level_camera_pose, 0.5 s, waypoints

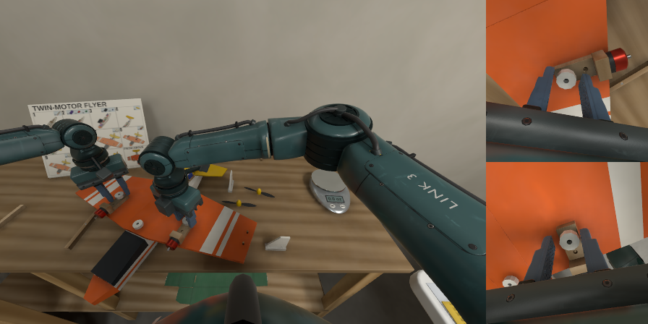R -153 394 258, 0 100 1, 88 0 -47, 34. L -384 393 344, 1 100 1, -81 1 -59, 34. Base. Head 0 38. Camera 495, 0 62 79, 100 0 0
R462599314500600501588500453034 L404598336501600501419501441034 B500500500 E500500

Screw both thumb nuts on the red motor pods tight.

R462599314500600501594500465017 L404599336501600502428502431018 E499499
